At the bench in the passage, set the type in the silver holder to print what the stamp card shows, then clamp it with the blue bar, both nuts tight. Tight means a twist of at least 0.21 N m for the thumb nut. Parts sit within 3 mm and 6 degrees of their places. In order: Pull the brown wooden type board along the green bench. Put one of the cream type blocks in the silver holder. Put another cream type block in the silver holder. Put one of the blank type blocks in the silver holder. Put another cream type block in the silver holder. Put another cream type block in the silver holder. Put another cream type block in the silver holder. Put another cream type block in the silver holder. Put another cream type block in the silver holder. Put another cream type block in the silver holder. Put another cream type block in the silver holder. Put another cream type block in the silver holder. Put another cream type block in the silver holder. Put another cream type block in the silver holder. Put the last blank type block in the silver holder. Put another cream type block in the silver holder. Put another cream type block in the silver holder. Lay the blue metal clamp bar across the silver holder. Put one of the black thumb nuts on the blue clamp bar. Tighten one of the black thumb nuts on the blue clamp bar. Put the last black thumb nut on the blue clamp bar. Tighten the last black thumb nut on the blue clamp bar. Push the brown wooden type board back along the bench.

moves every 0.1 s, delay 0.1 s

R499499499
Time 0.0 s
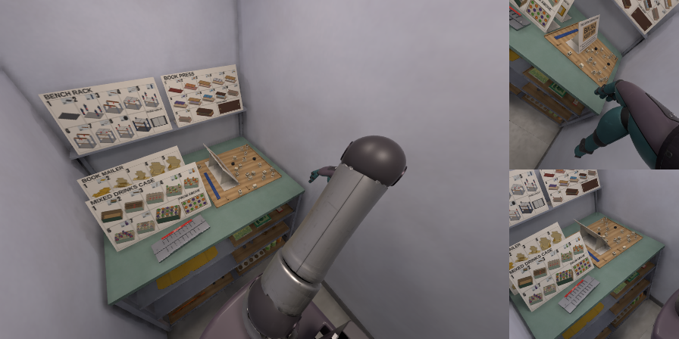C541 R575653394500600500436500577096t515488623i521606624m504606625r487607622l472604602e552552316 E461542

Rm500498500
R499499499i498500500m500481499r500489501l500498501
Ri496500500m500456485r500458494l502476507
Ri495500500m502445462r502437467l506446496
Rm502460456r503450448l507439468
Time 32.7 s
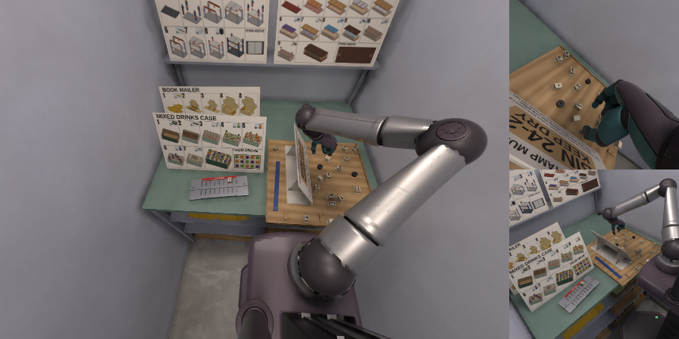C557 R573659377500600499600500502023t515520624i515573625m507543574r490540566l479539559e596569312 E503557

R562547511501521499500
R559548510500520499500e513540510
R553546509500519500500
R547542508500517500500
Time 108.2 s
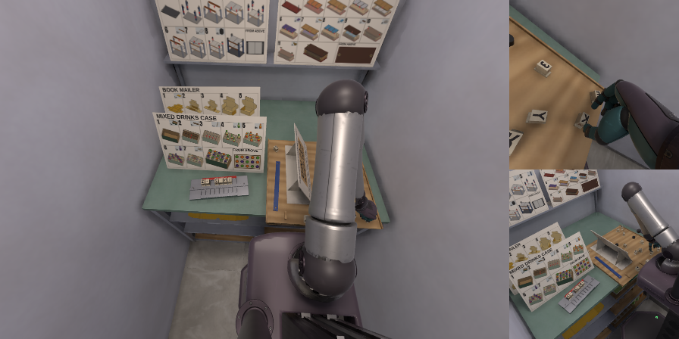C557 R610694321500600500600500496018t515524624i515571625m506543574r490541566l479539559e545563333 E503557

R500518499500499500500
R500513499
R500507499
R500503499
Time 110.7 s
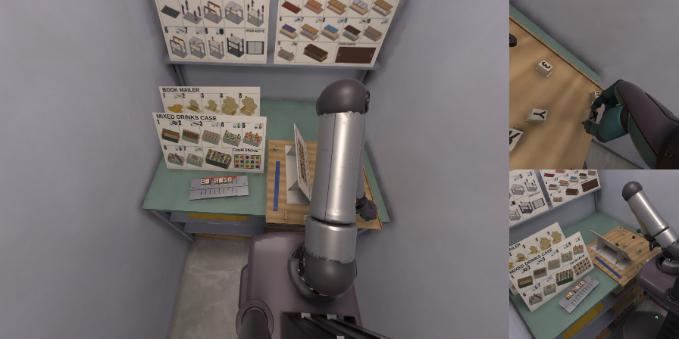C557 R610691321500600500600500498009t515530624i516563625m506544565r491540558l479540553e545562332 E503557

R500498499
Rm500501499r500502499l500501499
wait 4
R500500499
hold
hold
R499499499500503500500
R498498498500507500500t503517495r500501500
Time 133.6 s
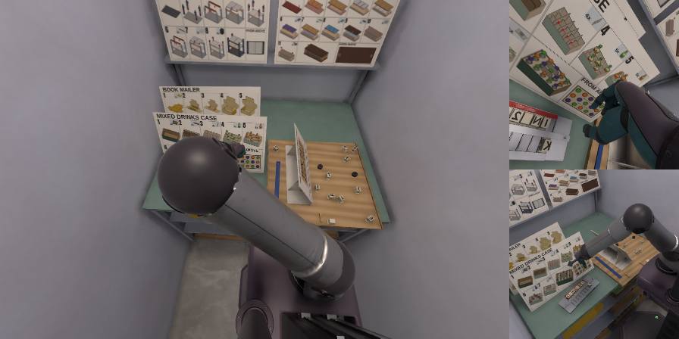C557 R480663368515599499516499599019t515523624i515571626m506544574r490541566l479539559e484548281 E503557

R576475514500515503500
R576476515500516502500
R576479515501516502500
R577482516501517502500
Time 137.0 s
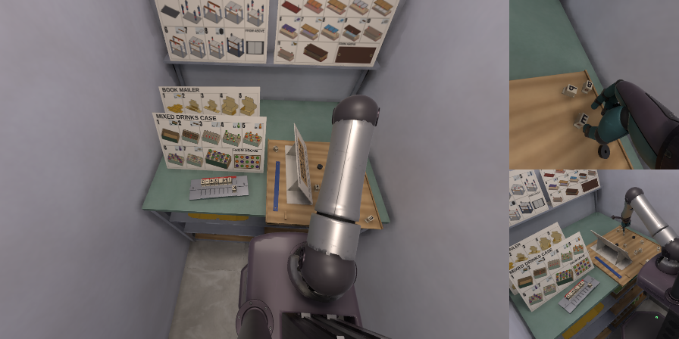C557 R623690400500600499582500558019t515523624i515571626m506544574r490541566l479539559e559575337 E503557

R501507498501501500500
R501516498501502500500
R501523497500503500500
R501522498500502500500
R501518498
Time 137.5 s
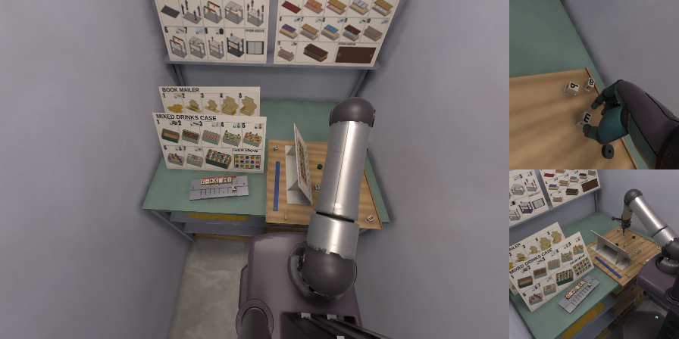C557 R623695399500600500583500556019t515523624i515571626m506544574r490541566l479539559e558579339 E503557

R500513499
R500507499
hold
R500500499
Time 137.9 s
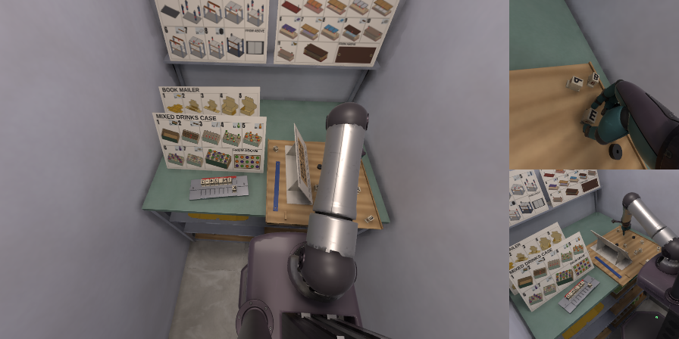C557 R623700399500600500583500555019t515523624i515571626m506544574r490541566l479539559e558583341 E503557

hold
Rt500505500i499493500
hold
Rt500505500i500493500
Rt500505500i501495499
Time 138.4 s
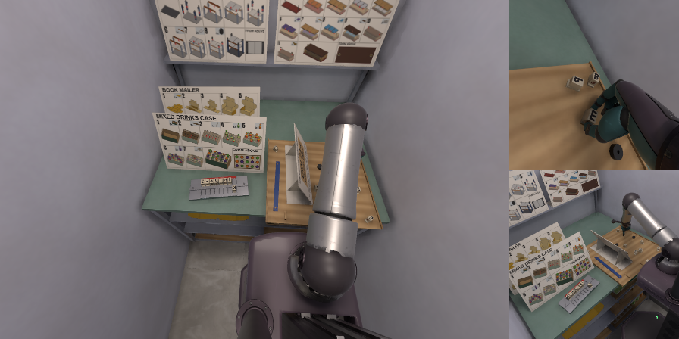C557 R623701399500600500583500555012t515527624i515565626m506544574r490541566l479539559e558583341 E503557

Rt500502499i501494498
Rt501509497i502488496m500500498r500500498l500500499
Rt502516495i503483495m500500497r500500497l500500497
Rt502520494i503482494m500500497l501500497
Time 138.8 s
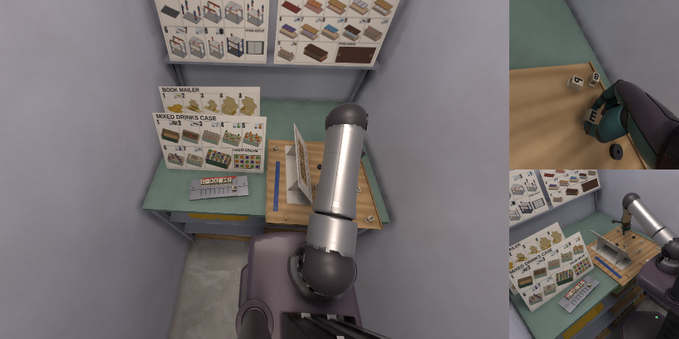C557 R623701399500600500583500555011t515528624i516562625m506544573r490541565l479539559e558583341 E503557

R500497499m500500497r500500497
R500493499m500500497r500500497l501501498
R500487499m500500497l500500498
R500480499m500500497r500500497l500500498
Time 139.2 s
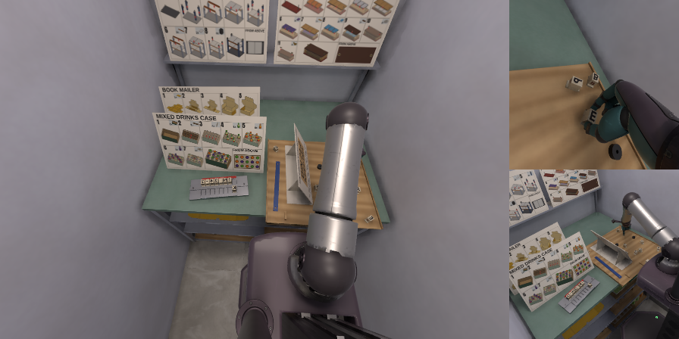C557 R623699399500600500583500555010t515528624i516562625m506544569r490540561l479540555e558583341 E503557

R500476499m500500497l500500498
R500476499m500500497r500501497l500501498
R499481499
Rt503519494m500500497r499501498l500501498
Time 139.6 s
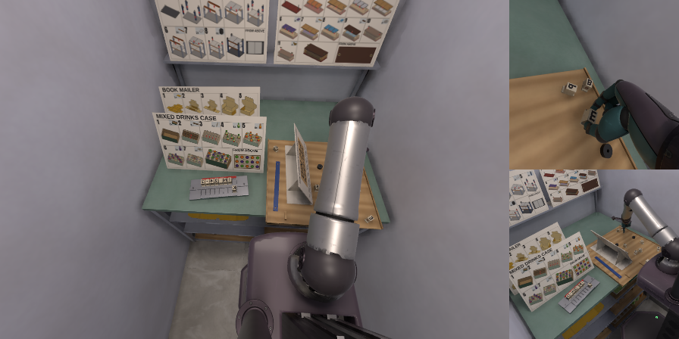C557 R623692399500600500583500555010t515528624i516562625m506544565r491541558l479540553e558577339 E503557

hold
hold
Rm500501499r500501499l500501499
hold
R500499499500499500500
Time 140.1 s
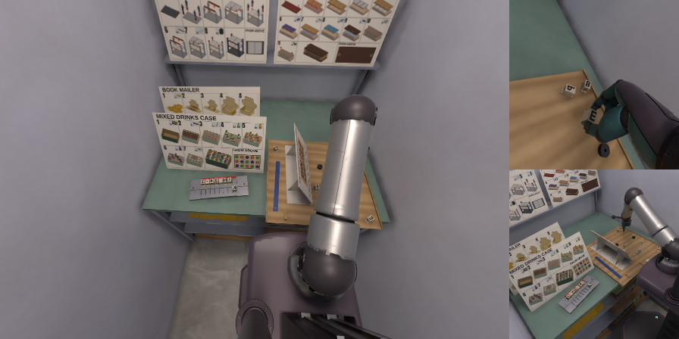C557 R623690399500600500583500555010t515529624i516562625m507545563r490542556l478541551e558575338 E503557

R500498499500496500500
R497495499500490501500
R493491498500482501500
R483483498500474501500
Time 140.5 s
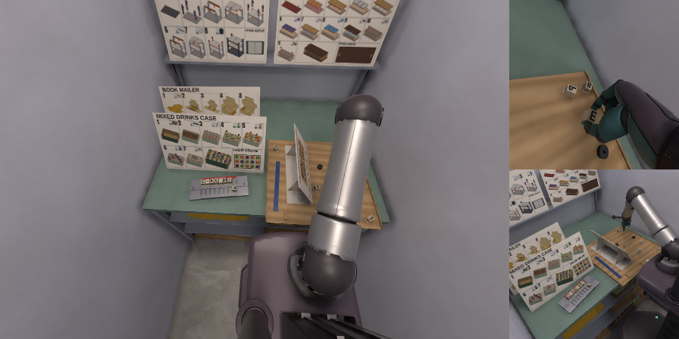C557 R623689399499600500579501561010t515529624i516562625m507545562r490542556l478542551e560574336 E503557

R472472497499468502500
R460462497499464502500
R451454496498462502500e553468438
R446451495498462502500e549476438
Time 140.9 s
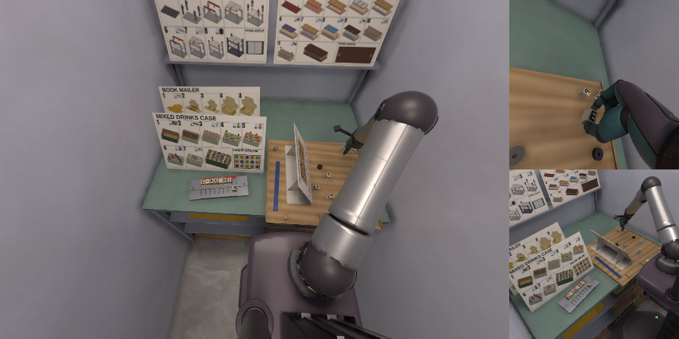C557 R612680398498600498551503586010t515529624i516562625m507545562r490542556l478542551e574563324 E503557

R443451493498462502500e545484442
R442454491497462502500e539493450
R440457489497462501500e534500458
R440462486497461501500e530506466
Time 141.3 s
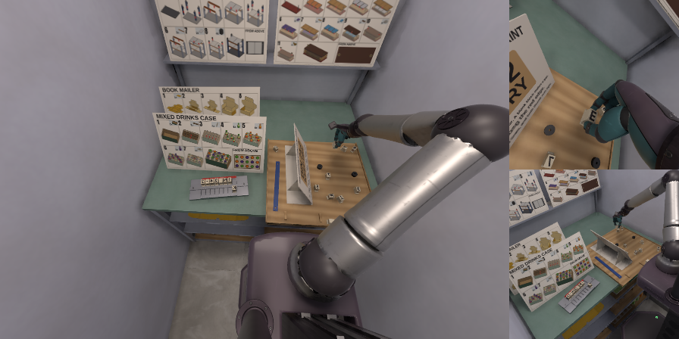C557 R593664396499600494507506600010t516529624i516562625m507545562r490542556l478542551e589555304 E503557

R440467484498460501500e527511474
R441473482498459501500e524515482
R442478480498459501500e521518491
R442483479498459500500e517519498
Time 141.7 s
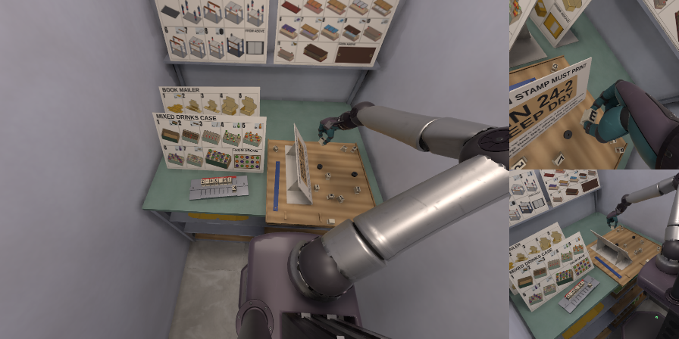C557 R573653391504600492460509591010t516529624i516562625m507545562r490542556l478542551e598557294 E503557

R443488477498458500500
R443493476498458500500
R443497476498458500500
R442501475498458500500
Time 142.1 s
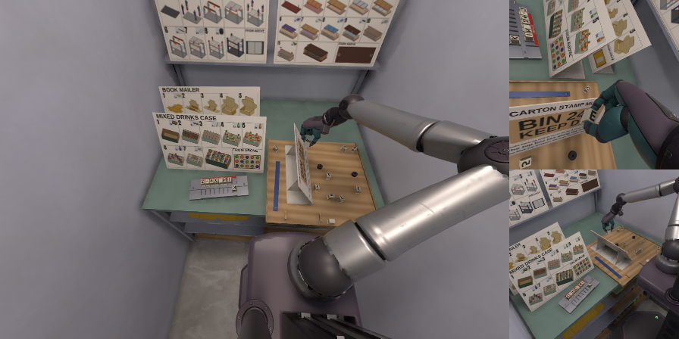C557 R553649383509599493421511561010t516529624i516562625m507545562r490542556l478542551e603563295 E503557

R442504475499459500500
R442507475499459500500
R442510475500459499500e490523537
R441513475500459499500
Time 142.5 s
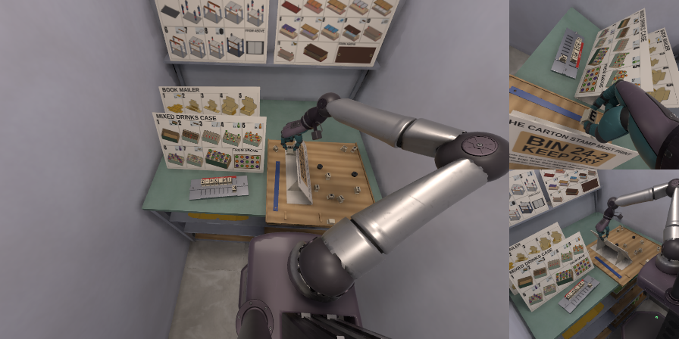C557 R533651375512599497402512515010t516529624i516562625m507545562r490542556l478542551e602570303 E503557

R440516475500460500500
R440519476500461500500
R439522476501461500500
R440525477501461500500
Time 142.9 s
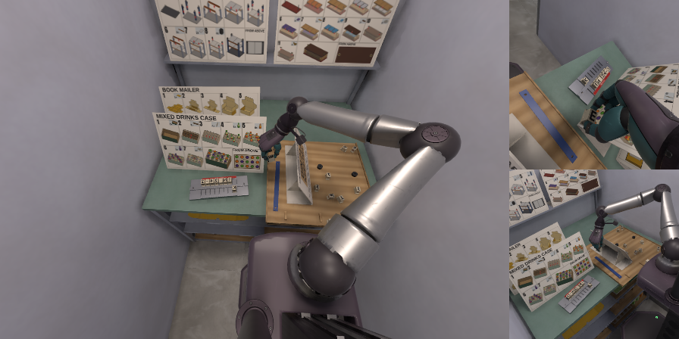C557 R513657366513599504407513467010t516529624i516562625m507545562r490542556l478542551e596578318 E503557

R440527477501461500500e455529546
R441529478501461500500
R443531478501461500500
R446533480501461500500
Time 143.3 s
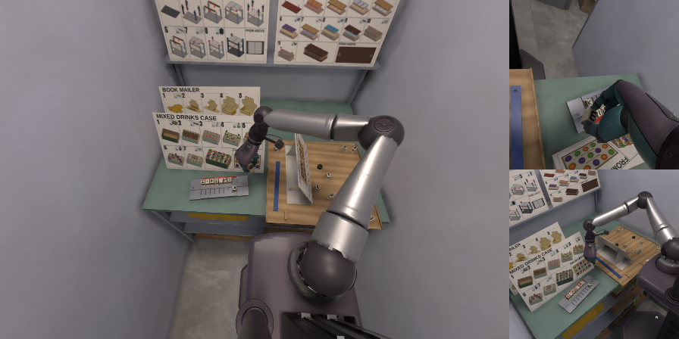C557 R492667359509599511433514428010t516529624i516562625m507545562r490542556l478542551e580587334 E503557

R450535481501461501500
R456535484501463501500
R465534487500466501500e448530517
R475530491500471500500t503519494i502483494r500501500e458526511
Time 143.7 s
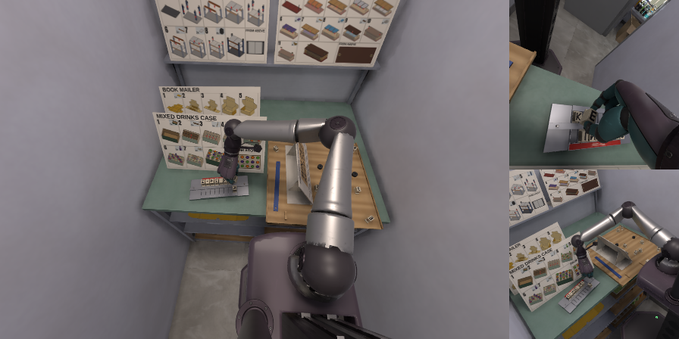C557 R474679353503599514472515405010t516529624i516562625m507545562r490542556l478542551e559597345 E503557

R485526494500476500500e468522507
R493519496501482500500e478515504
R497513497501487501500
R500507499501492500500
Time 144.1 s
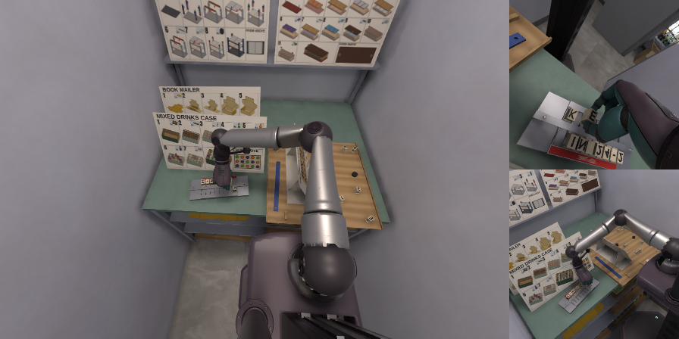C557 R469688351499599514500514401010t517529624i515562625m507545562r490543556l478542551e546605348 E503557

hold
R501500499500499500500
hold
hold
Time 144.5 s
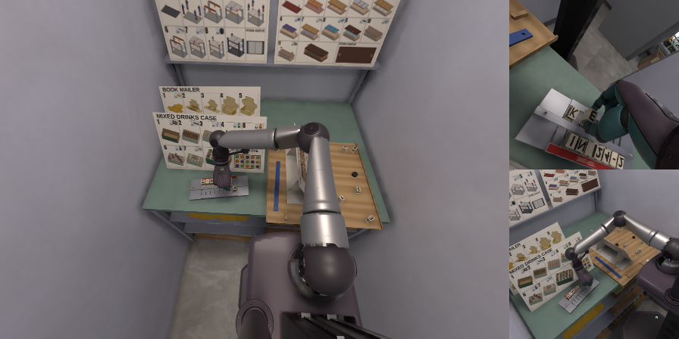C557 R468689351498599515505515401010t517529624i515562625m507545562r490543556l478542551e544606348 E503557

hold
hold
R502499499
hold
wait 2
